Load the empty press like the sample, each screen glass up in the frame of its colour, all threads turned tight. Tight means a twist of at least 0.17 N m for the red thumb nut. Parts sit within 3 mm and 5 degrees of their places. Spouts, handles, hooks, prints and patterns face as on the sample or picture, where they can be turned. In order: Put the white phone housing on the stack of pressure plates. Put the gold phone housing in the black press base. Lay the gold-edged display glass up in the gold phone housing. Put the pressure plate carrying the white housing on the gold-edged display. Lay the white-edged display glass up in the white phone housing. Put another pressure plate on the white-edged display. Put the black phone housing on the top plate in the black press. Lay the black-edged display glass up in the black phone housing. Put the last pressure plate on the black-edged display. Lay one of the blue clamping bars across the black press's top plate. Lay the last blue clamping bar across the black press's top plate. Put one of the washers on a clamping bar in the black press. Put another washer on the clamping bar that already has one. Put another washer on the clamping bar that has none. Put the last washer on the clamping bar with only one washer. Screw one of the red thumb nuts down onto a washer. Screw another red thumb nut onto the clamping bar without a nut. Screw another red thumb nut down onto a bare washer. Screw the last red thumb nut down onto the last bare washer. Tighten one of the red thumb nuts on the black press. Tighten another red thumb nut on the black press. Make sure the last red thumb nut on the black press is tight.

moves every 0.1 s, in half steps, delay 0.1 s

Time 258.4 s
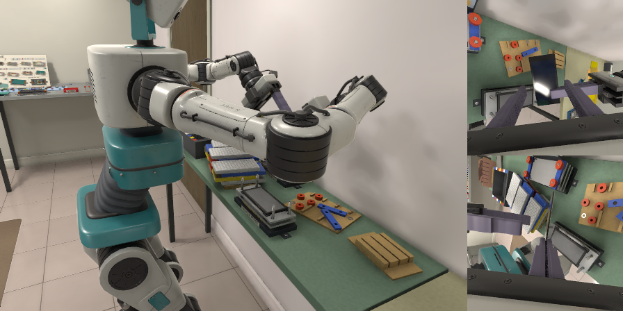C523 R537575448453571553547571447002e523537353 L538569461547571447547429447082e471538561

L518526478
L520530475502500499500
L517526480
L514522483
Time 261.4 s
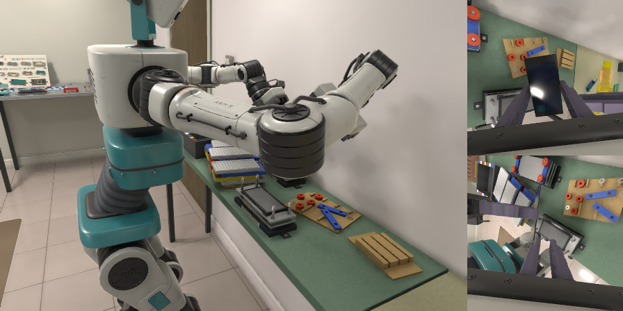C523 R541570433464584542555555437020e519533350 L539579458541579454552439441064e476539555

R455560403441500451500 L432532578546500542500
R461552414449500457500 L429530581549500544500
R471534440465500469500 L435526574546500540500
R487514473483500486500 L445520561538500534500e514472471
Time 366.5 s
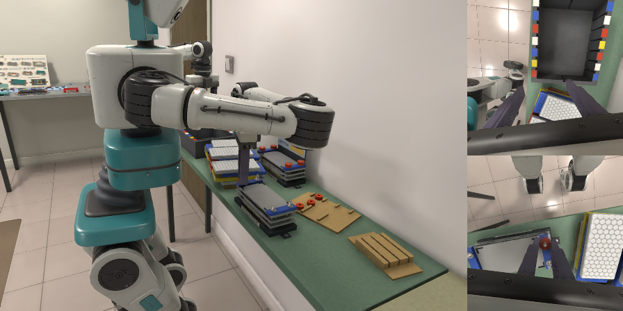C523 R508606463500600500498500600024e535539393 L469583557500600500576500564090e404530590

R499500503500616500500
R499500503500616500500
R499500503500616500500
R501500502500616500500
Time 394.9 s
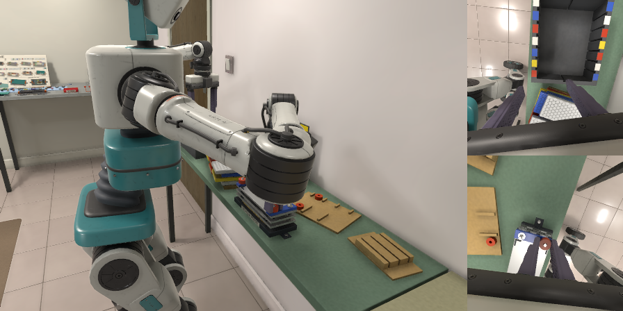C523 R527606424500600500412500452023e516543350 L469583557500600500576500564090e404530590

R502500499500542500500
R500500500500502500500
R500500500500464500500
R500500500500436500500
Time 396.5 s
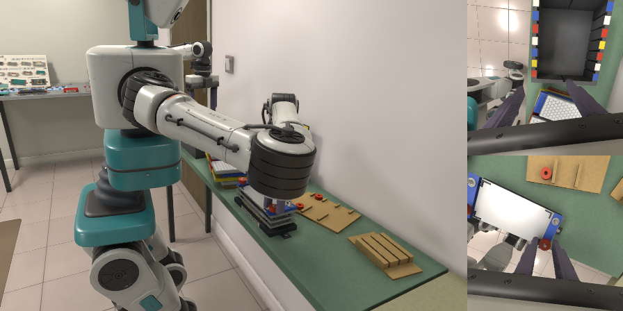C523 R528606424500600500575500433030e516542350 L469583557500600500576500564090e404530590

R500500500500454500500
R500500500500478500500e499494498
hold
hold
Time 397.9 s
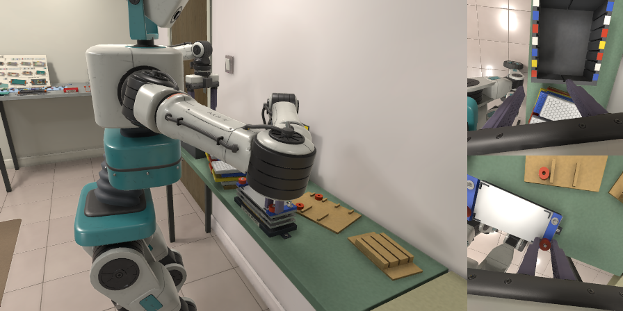C523 R528606424500600500557500418024e516542350 L469583557500600500576500564090e404530590

R500500500500614500500
R500500500500614500500
R500500500500614500500e500498500
R501500502500612500500
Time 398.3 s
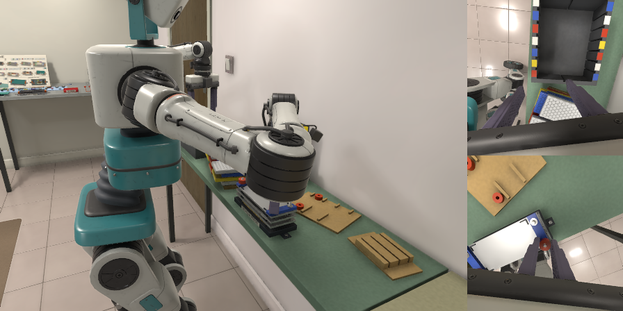C523 R528606424500600500476500403024e516543349 L469583557500600500576500564090e404530590

R501500502500612500500
R501500502500612500500
R501500502500598500500
R501500502500578500510
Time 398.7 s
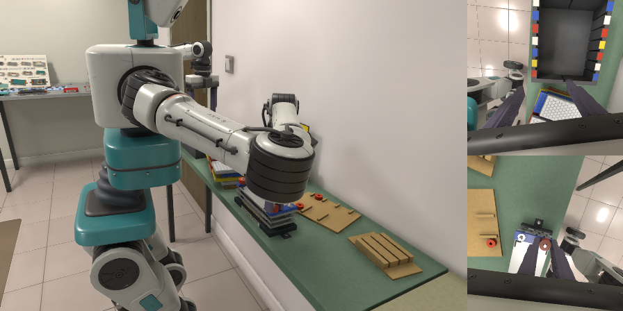C523 R527606424500600500411500454024e516543349 L469583557500600500576500564090e404530590

R501500502500546500508
hold
hold
hold
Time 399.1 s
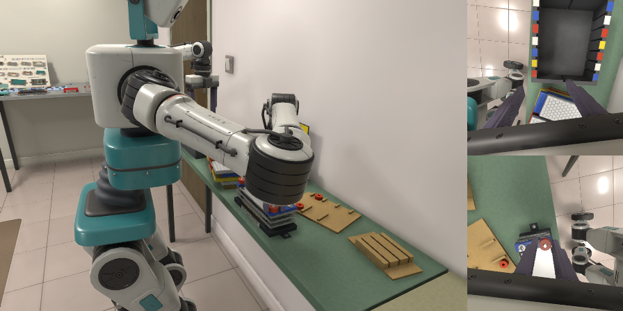C523 R527606424500600500401500489034e516543349 L469583557500600500576500564090e404530590

hold
hold
hold
R500480500500498500500
R501458502500494500500
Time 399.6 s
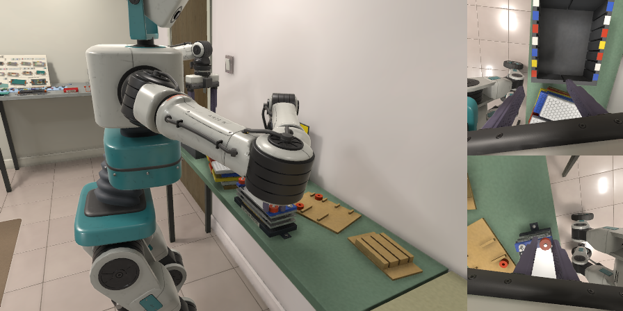C523 R527605424500600500401500489032e516544350 L469583557500600500576500564090e404530590

R504440505500490500500
R509434510500480500500e517470514
R519450519498456501500e524480524
R527474527498432501500e528496535
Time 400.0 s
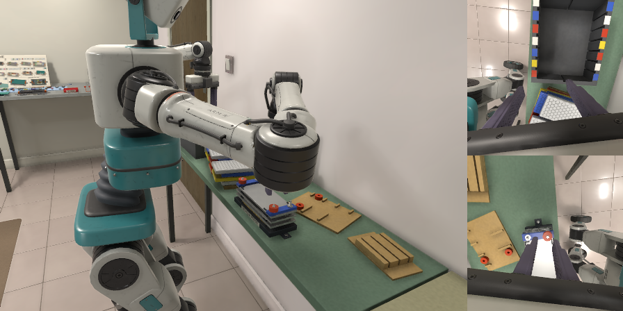C523 R529592426501600500403501476032e518539351 L469583557500600500576500564090e404530590

R536492535500414500500e528502537
R539498538500404500500
R540498540500402500500
R540498540502402499500
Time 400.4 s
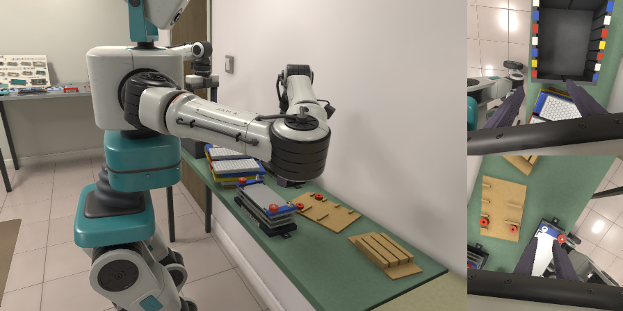C523 R537590433500600500438499422032e524539360 L469583557500600500576500564090e404531590

R540502540502400499500
R540502540500400500500
R540500540499400498500
R540500540501400497500
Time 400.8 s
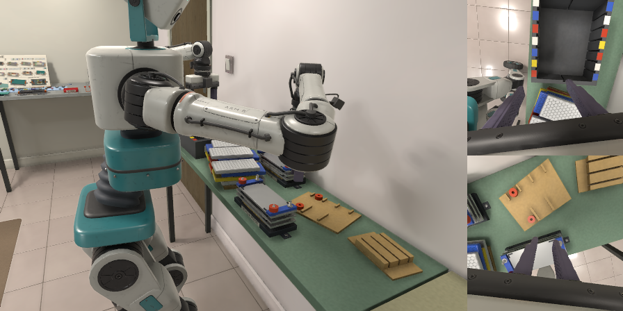C523 R545590442499600499507499400032e529540370 L469583557500600500576500564090e404531590

R540500540502402499500
R540500540502402499500e514486540
R540500540502400499500e512486540
R539500538502400499500
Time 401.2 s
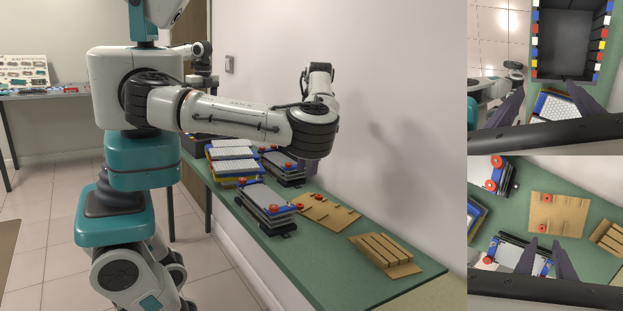C523 R554590451499600500573500431032e533538379 L469583557500600500576500564090e404531590

R538500541502400499500
R540500540499400498500
R540500540499400498500
R540502540502402499500
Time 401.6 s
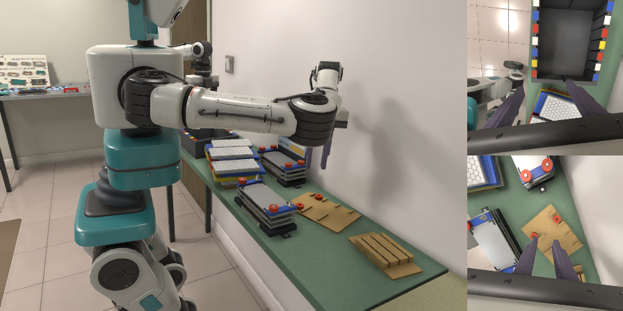C523 R562590460500600499600500499032e535536390 L469583557500600500576500564090e404530590

R536508537502410499500
R530518530500420500500
R521540521500444500500
R512560511501470497500
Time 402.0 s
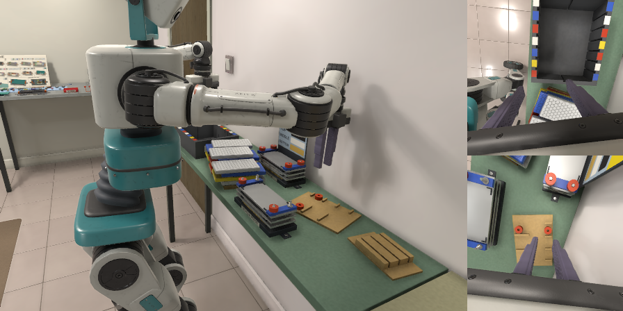C523 R569593467499600500581501559032e536535400 L469583557500600500576500564090e404530590

R506560505501488497500
R501546502
R500524500
hold
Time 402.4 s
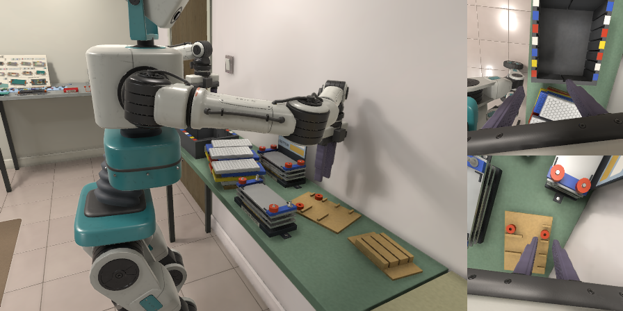C523 R570605468500600500576500565032e536540402 L469583557500600500576500564090e404530590

R500500500
hold
R500502500
R500508500500494500500
R500518500500488500500
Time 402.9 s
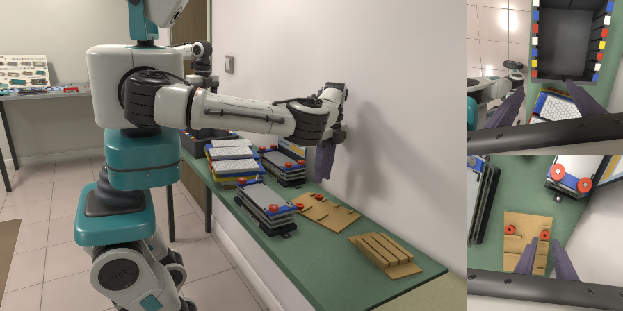C523 R570605468500600500575500566032e536541402 L469583557500600500576500564090e404530590

R498536501500480500500
R498548501500474500500
R497552499500482500500
R500548500
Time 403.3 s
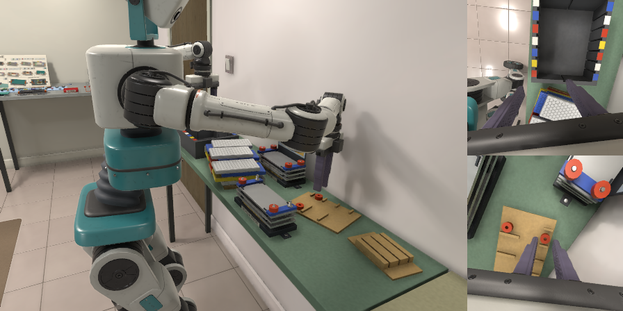C523 R570614468500600500564500576032e535544402 L469583557500600500576500564090e404530590

R500538500500498500500
R500526500
R500514500
hold
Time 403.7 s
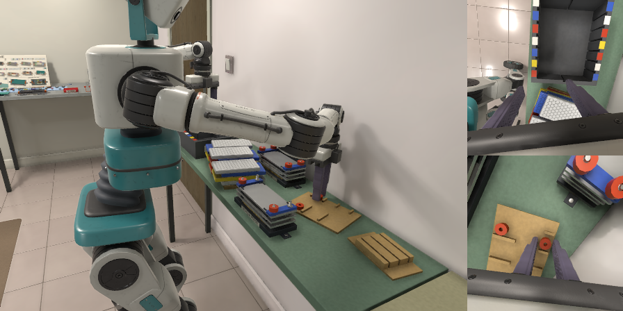C523 R570621468500600500563500578032e534548402 L469583557500600500576500564090e404530590

R501500502
R500500500500500500488
R500500500
hold
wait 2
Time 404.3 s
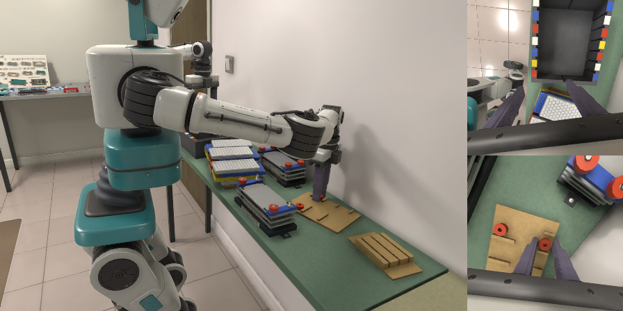C523 R570621468500600500563500577024e534548402 L469583557500600500576500564090e404530590

hold
hold
R500500500500500500496
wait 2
R500480500
R500456500
R500430500
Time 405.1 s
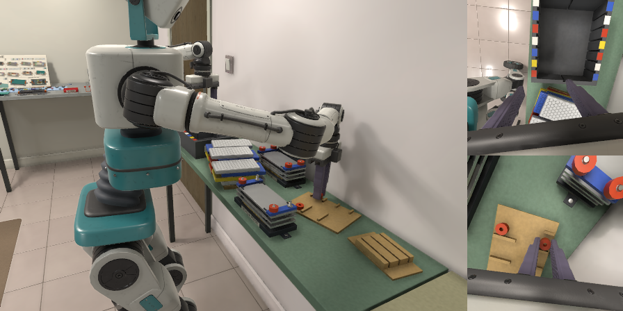C523 R570618468500600500563500577023e534547402 L469583557500600500576500564090e404530590

R500414500
R500404500
R497408497500496500500
R486428481500478500500
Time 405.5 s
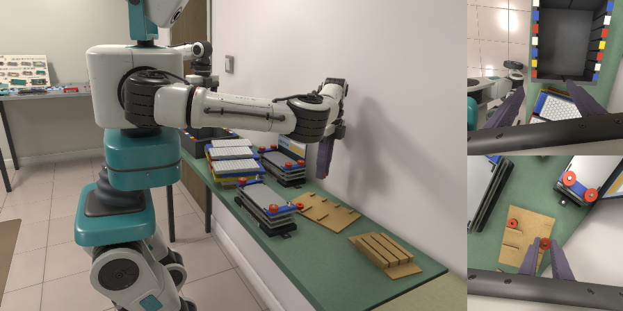C523 R570600468500600500563500578023e536539401 L469583557500600500576500564090e404530590

R473450466499454503500
R459474448499430503500
R449494436501412502500
R443502430501404502500
